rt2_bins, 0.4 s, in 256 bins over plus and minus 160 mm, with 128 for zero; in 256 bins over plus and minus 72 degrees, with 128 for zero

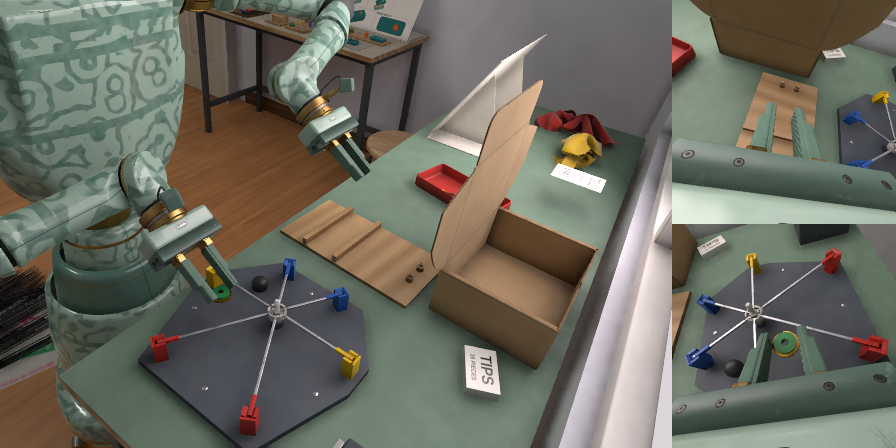R 465 -78 81, 82 0 -58, 0 -100 0, 31. L 500 249 161, 82 0 -57, 1 -100 1, 20. Base. Camera 863 -413 596, -42 68 -60, 81 58 9

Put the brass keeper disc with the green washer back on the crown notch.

0 159 147 136 128 128 128 188 128 128 128 128 128 128 209 128 128 128
